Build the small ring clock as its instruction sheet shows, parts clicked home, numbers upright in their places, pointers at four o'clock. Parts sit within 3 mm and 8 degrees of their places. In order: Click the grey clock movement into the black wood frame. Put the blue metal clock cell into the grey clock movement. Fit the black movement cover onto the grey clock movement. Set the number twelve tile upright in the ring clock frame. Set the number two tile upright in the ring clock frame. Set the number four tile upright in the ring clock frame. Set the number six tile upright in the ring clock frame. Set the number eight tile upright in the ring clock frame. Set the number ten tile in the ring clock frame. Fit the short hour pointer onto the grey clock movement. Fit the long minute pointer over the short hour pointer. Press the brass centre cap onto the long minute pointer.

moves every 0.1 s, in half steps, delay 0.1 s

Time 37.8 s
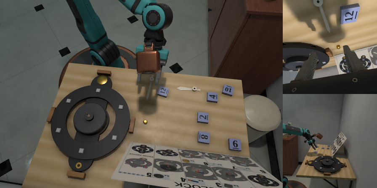C563 R503668350483581444596499471058

R574544521503508499500
R548542507
R520532498
R507516497
hold
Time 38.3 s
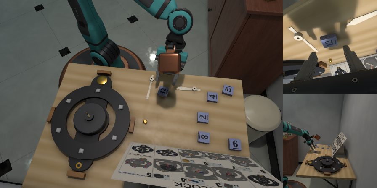C563 R516677354481582446594500466058

hold
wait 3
R499496502
hold
hold
R497498501
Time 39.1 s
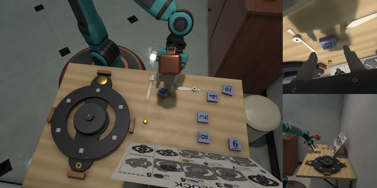C563 R516677354481582446594500466058

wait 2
R495510492
R491524485
R489536476
R488540474
R489536476
R490528482
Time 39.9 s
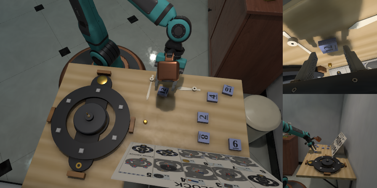C563 R515683349481582446594500466058

hold
hold
R497498501
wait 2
R497498501500500500460
R497498501500500500460
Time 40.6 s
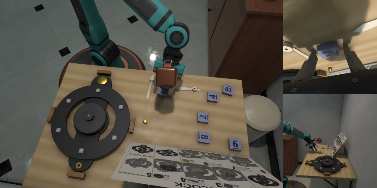C563 R514686348481582446594500466058

R497498501500500500460
R500498500500500500490
R500498500500500500490
R499498502500500500490
R497498501
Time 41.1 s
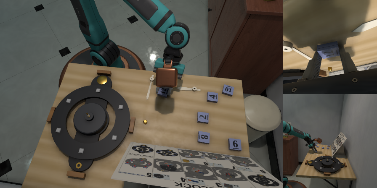C563 R514686348481582446594500466039

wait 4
R488474492
R474452481500498500500
R446440458500486500500
R423444439498472499500
R414458431498456499500
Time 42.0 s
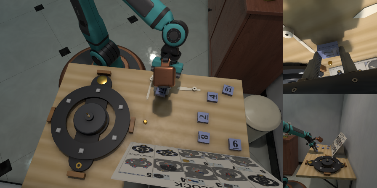C563 R508679343483582446596500471039

R417468433498446499500
R427478439497442501500
R435482446497444501500
R440486452497448501500
R444488455498452499500
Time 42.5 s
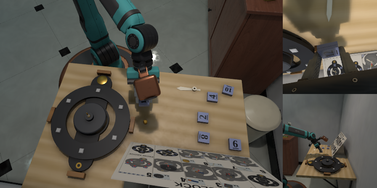C563 R492673329506583444599500511039

R444488455498454499500
R446490454498454499500
R445492456499454502500
R445492456499452502500
R442492453500450500500
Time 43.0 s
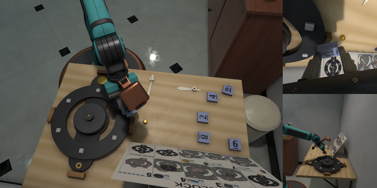C563 R480671319526582449589500546039

R439494451500448500500
R435494446500444500500
R424494440500436500500
R415494432500428500500
R407494426500422500500
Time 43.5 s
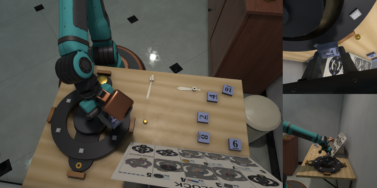C563 R466670307545582465561500579039

R402498423500424500500
R402502426502436501500
R409508430502454501500
R431516449502474501500
R453522465
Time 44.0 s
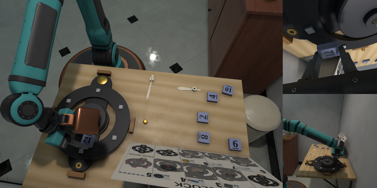C563 R445670291557582490517501599039

R476516485
hold
hold
hold
hold
hold
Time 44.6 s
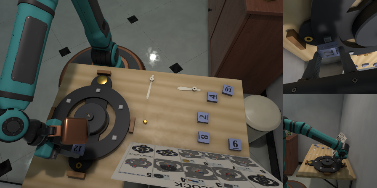C563 R441673287557582492514500599039

R502498501500498500500
hold
hold
R501498503
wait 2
R499500502
R499508502
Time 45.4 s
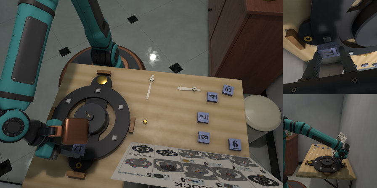C563 R441673287557582492513500599039

R499516502
R499522502
R499522502
R501520503
R501516503
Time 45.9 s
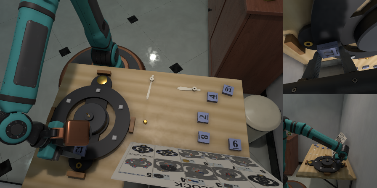C563 R441678287557582492513500599039

R501516503
R499516502
R499522502
R499528502502502501500
hold
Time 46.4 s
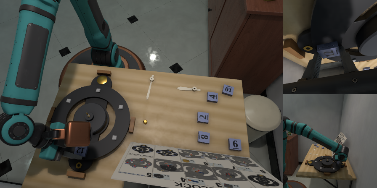C563 R441680287557582492514500599039

hold
R501512503
R501504503
R501498503
R501492503
R501492503501500503500
hold
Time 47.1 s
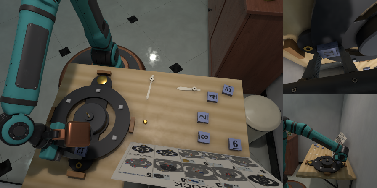C563 R441680287557582492514500599039

hold
hold
R499492502502500501519
hold
hold
hold
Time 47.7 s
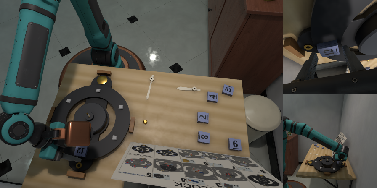C563 R441679287556582492514500599058

hold
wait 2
R510474506
R523454512500502500500
R558446525498506499500
R591458536498514499500
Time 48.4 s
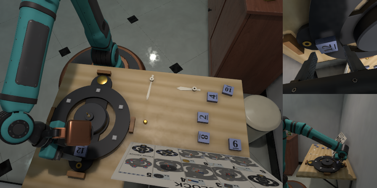C563 R442676288556582492514500599058

R614474544498528499500
R622486547500540500500
R623494545501552498500
R621496544499558497500
R621496544497562498500
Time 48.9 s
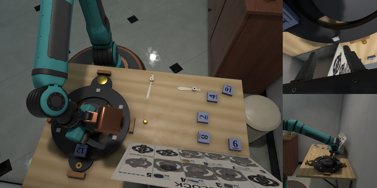C563 R469670298552583478540499592058

R619496545497564498500
R610496539497560498500
R601498536499554497500
R593498533498548499500
R586498533498546499500
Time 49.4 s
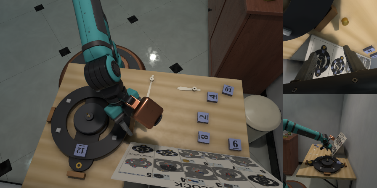C563 R494670306537582457577500564058

R584496532497544498500
R582496531497544498500
R582498531499544497500
R582498531499544497500
R588500533498548499500
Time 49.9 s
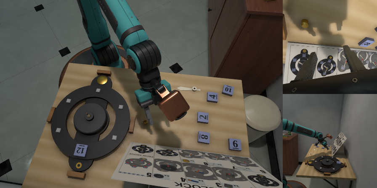C563 R513670313520582446594500534058

R596500535498552499500
R605502541498554499500
R612504543498552499500
R613510541500542500500
R610514537500530500500
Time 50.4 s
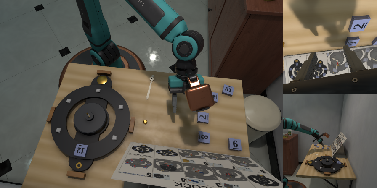C563 R536671322497581441600500496058

R589520524501518498500
R563526509
R533524497501504498500
R512514496
hold
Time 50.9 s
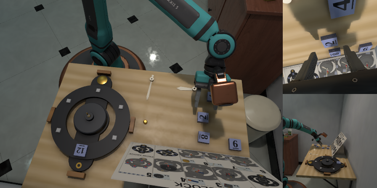C563 R552676325491581442599500485058

hold
hold
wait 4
R494510491
R492524483
R492536476500498500500
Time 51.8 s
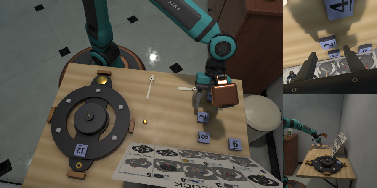C563 R552678324491581442599500484058

R493538474
R492532476
R493524481
R495514490
hold
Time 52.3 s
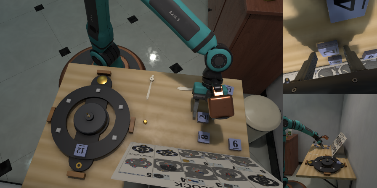C563 R551685319491581442599500485058

hold
hold
R499496502500500500460
R499496502500500500460
R497496501500500500460
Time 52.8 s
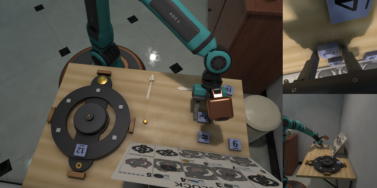C563 R551686319491581442599500485040

R497498501500500500490
R497498501500500500490
R497498501500500500490
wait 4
R493470500
R484442499
R457414496500494500500
R428410494500488500500
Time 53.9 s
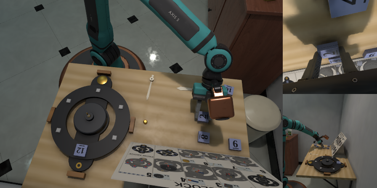C563 R549680319491581442599500485039

R401420492498480499500
R388438490498472499500
R383454490498464499500
R383462490500458500500
R385468491500456500500
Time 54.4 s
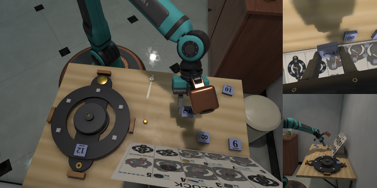C563 R527666316503581442600500506039

R388472490499456502500
R389478491497456501500
R389482491498456499500
R389486491498458499500
R389490491500458500500
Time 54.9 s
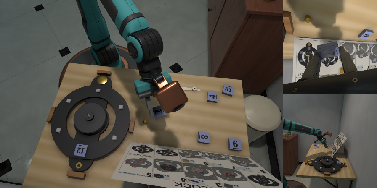C563 R503661314523581446592500539039

R388496490499456502500
R388498490499454502500
R385498491499454502500
R385498491500456500500
R385500491502456501500
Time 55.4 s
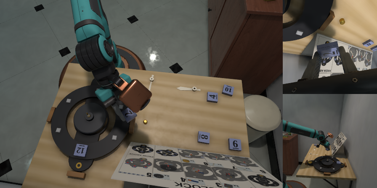C563 R478660312540581456574500568039

R385500491502454501500
R385502491501454503500
R383504490502454501500
R383506490502454501500
R382508491502454501500
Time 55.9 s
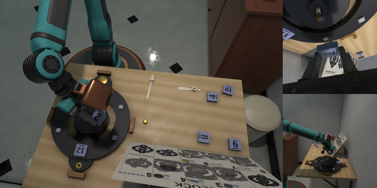C563 R452661310552580472546501589039

R378510491501456503500
R372514492502460504500
R378526491503468502500
R389542491503478502500
R419554496503488502500
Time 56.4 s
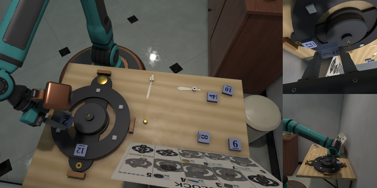C563 R425664307558580489518501598039

R452554498
R480540502
R494520501501498503500
hold
hold
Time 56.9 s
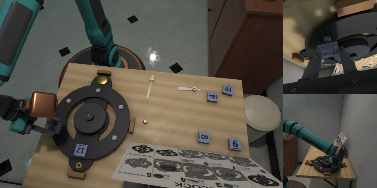C563 R416673306558581492514500599039

hold
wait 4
R502498501
hold
hold
hold
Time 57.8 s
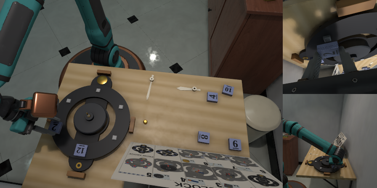C563 R417673306558581492514500599039

R501508503
R502518501
R500526500501502498500
R500524500
R499520502
R501516503
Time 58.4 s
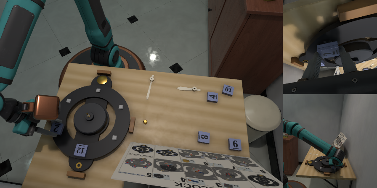C563 R417677306558581492514500599039

R501516503
R499516502
R502524501
R502530501
hold
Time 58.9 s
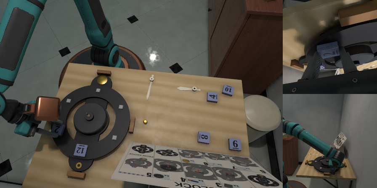C563 R417679306559580491514500599040

R502524501501500503500
R502510501
R502502501
R502496501
R502490501
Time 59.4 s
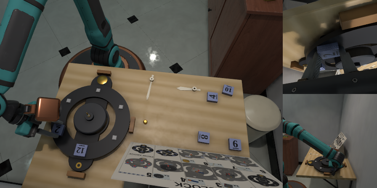C563 R417680306559581491514500599039

hold
R502490501
hold
R501494503
hold
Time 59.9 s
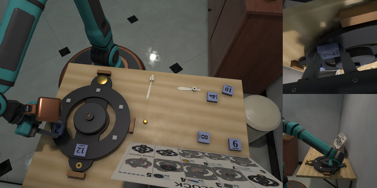C563 R417680306558581492514500599039

R501496503499500497519
R501494503
hold
R499496502500500500500
hold
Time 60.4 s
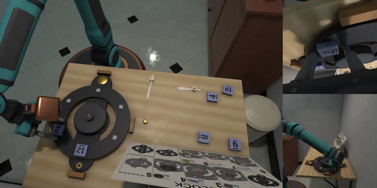C563 R417679306558581492514500599058

hold
R503470502
R513442506
R538418515500504500500
R568418524500508500500
R596436532500516500500
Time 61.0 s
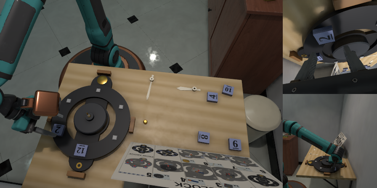C563 R423668308558581491516500599058

R614460537499522502500
R621480537500530500500
R624488536500536500500
R622492535498542499500
R622492535498544499500
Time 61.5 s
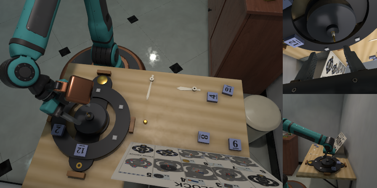C563 R449662315553582478539500592058

R621494537498544499500
R619494536500544500500
R613496534500542500500
R610496532498542499500
R604498531498540499500
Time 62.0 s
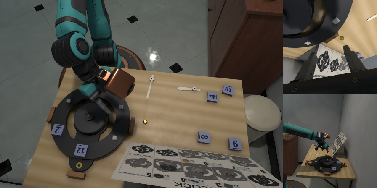C563 R475661323542583462567500574058

R602498529498538499500
R600500528498536499500
R600498528498536499500
R600498528498536499500
R602498529501538498500
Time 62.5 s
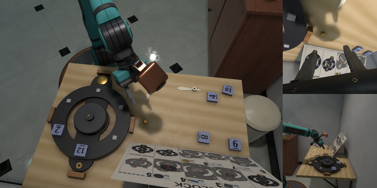C563 R498661330528582451586501552058

R602500529501538498500
R607502530501540498500
R612504533500542500500
R618504535501544498500
R619506536501544498500
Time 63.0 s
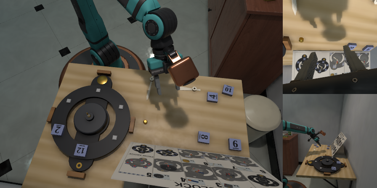C563 R522662337512583445598501522058

R619508536501544498500
R619512536503542499500
R619514536503538499500
R618516535503532499500
R611528530500524500500
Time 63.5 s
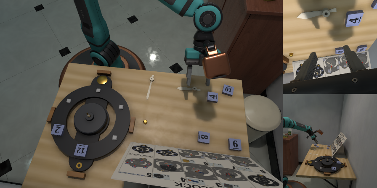C563 R550665345495583445600500491058

R599546523500516500500
R573558511500510500500
R540558500
R515542495
R500520496501500498500
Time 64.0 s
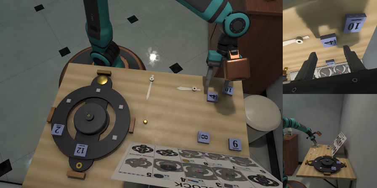C563 R565676347490583445598501483058

R498504499
hold
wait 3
R496496500
hold
hold
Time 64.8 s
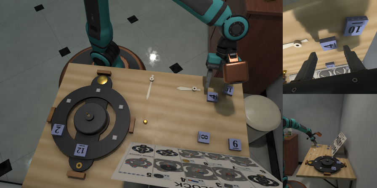C563 R565677347490583445599500483058

hold
R494516487
R491536473
R489548465
R492542471
R495526482
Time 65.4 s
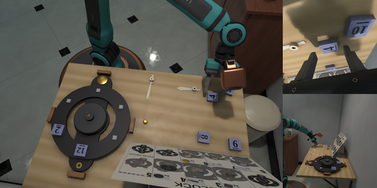C563 R564683342490583446599500483058

hold
hold
R497496501
hold
R497496501498500499460
R497498501498500499460
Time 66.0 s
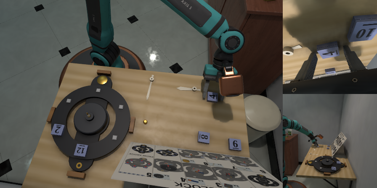C563 R563686341490583445599500483057

R497498501500500500460
R497498501500500500490
R497498501500500500490
R497498501500500500490
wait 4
R483474501
R462452500500498500500
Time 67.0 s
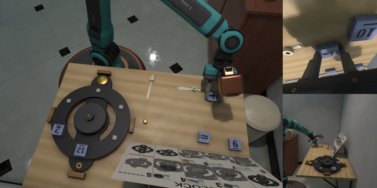C563 R563686341490583445599500483039

R425438499500494500500
R392444498498486499500
R370456496498476499500
R363464496498464499500
R363472496500456500500
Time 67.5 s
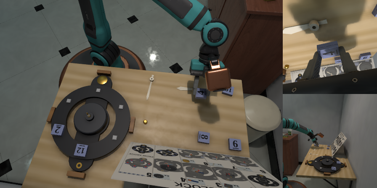C563 R543675340496583444600500493039

R365476497500450500500
R369480497500448500500
R375484496498450499500
R383488497498452499500
R390492498498456499500
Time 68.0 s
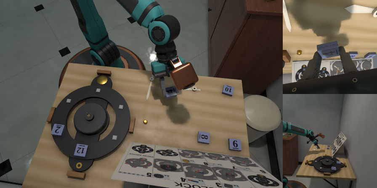C563 R514671339518583447595500531039

R395494497499458502500
R398496497499460502500
R402496497499460502500
R404496498500460500500
R404496498500460500500
